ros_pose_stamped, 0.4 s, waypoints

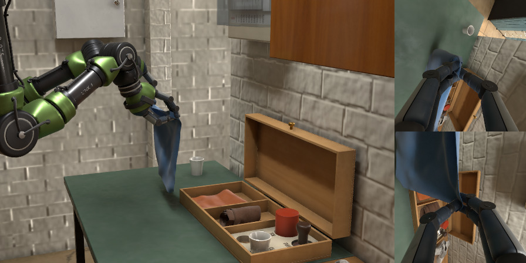R 533 -17 307, 85 24 -47, 45 12 88, 0, tips 0 -5 145, 12 3 148, -12 0 147. L 535 200 316, 54 14 -83, 79 23 56, 0, tips 0 0 144, 12 -7 150, -12 -3 146. Base. Camera 93 -1365 586, 35 91 -23, 93 -36 0
right_pose: {position: {x: 0.5330, y: -0.0172, z: 0.3075}, orientation: {x: 0.520, y: 0.682, z: 0.412, w: 0.309}}
right_gripper: {position: 0.0000}
right_thumb: {thumb_x: 0.0000, thumb_y: -0.0054, thumb_z: 0.1450}
right_index: {index_x: 0.0115, index_y: 0.0027, index_z: 0.1483}
right_middle: {middle_x: -0.0115, middle_y: 0.0003, middle_z: 0.1468}
left_pose: {position: {x: 0.5346, y: 0.2001, z: 0.3158}, orientation: {x: 0.574, y: 0.764, z: 0.231, w: 0.183}}
left_gripper: {position: 0.0000}
left_thumb: {thumb_x: 0.0000, thumb_y: 0.0000, thumb_z: 0.1439}
left_index: {index_x: 0.0115, index_y: -0.0071, index_z: 0.1495}
left_middle: {middle_x: -0.0115, middle_y: -0.0029, middle_z: 0.1462}
base: {forward: 0.0000, left: 0.0000, turn_left: 0.000}

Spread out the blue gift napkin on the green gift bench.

right_pose: {position: {x: 0.5329, y: -0.0145, z: 0.3065}, orientation: {x: 0.521, y: 0.682, z: 0.408, w: 0.310}}
right_thumb: {thumb_x: 0.0000, thumb_y: 0.0189, thumb_z: 0.1306}
right_index: {index_x: 0.0115, index_y: -0.0183, index_z: 0.1351}
right_middle: {middle_x: -0.0115, middle_y: -0.0192, middle_z: 0.1357}
left_pose: {position: {x: 0.5348, y: 0.1964, z: 0.3145}, orientation: {x: 0.573, y: 0.765, z: 0.234, w: 0.177}}
left_thumb: {thumb_x: 0.0000, thumb_y: -0.0201, thumb_z: 0.1309}
left_index: {index_x: 0.0115, index_y: 0.0180, index_z: 0.1356}
left_middle: {middle_x: -0.0115, middle_y: 0.0149, middle_z: 0.1368}
base: {forward: 0.0002, left: 0.0000, turn_left: 0.000}
